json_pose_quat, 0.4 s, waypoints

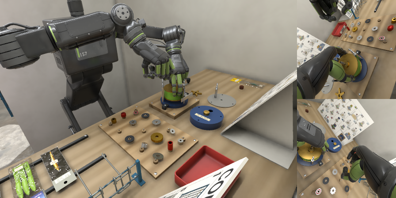R 532 25 174, 0 1 -100, 91 42 0, 17, tips 16 25 106, 17 69 108, 6 44 74, -10 40 66, -22 39 60. L 485 157 84, -1 1 -100, -82 57 2, 79, tips 15 -2 125, 24 -95 126, 6 -96 125, -10 -42 56, -22 -42 51. Base. Camera 920 -343 408, -67 55 -49, 66 75 -7
{"right": {"position": [0.532, 0.025, 0.174], "rotation": [0.002, -0.540, -0.842, -0.003], "gripper": 0.017, "thumb": [0.016, 0.025, 0.106], "index": [0.017, 0.069, 0.108], "middle": [0.006, 0.044, 0.074], "ring": [-0.010, 0.040, 0.066], "little": [-0.022, 0.039, 0.060]}, "left": {"position": [0.485, 0.157, 0.084], "rotation": [0.004, 0.466, -0.885, -0.008], "gripper": 0.079, "thumb": [0.015, -0.002, 0.125], "index": [0.024, -0.095, 0.126], "middle": [0.006, -0.096, 0.125], "ring": [-0.010, -0.042, 0.056], "little": [-0.022, -0.042, 0.051]}, "base": [0.000, 0.000, 0.000]}

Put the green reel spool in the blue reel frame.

{"right": {"position": [0.532, 0.025, 0.175], "gripper": 0.016, "ring": [-0.010, 0.040, 0.065], "little": [-0.021, 0.040, 0.059]}, "left": {"position": [0.484, 0.158, 0.079], "rotation": [0.008, 0.466, -0.885, -0.006], "gripper": 0.065, "thumb": [0.018, -0.032, 0.123], "index": [0.023, -0.078, 0.127], "middle": [0.006, -0.079, 0.124], "little": [-0.021, -0.041, 0.052]}}
